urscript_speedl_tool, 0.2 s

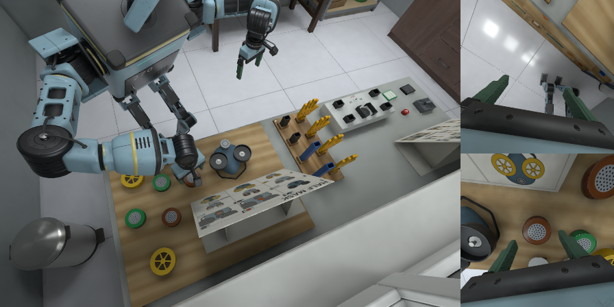R -90 761 274, 0 100 0, -76 0 -65, 83. L 132 647 720, -1 100 0, -70 -1 -72, 110. Base. Camera 839, 7 90 43, 100 -8 0

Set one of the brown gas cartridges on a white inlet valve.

speedl(in_tool([0.003, 0.001, 0.054, 0.00, 0.00, 0.00]), a=5) # right
rq_move(63) # right
speedl(in_tool([0.000, 0.000, 0.000, 0.00, 0.00, 0.00]), a=5) # left
rq_move(0) # left
set_base([0.000, 0.000, 0.00])
